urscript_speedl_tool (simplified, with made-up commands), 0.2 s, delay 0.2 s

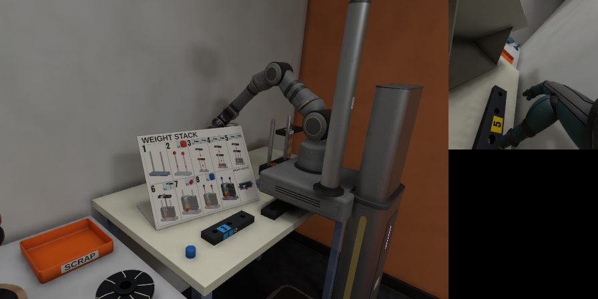R -73 389 1255, -19 97 -12, -83 -23 -51, 81, tips 13 -8 104, 18 86 105, 4 87 105. Base. Camera 515, 1 30 96, 100 -5 0

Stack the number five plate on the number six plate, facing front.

speedl(in_tool([-0.009, 0.011, 0.074, -0.02, 0.00, -0.04]), a=5)
rq_move(0)
set_thumb([0.000, 0.000, 0.000])
set_index([0.000, 0.000, 0.000])
set_middle([0.000, 0.000, 0.000])
set_base([0.000, 0.000, 0.00])
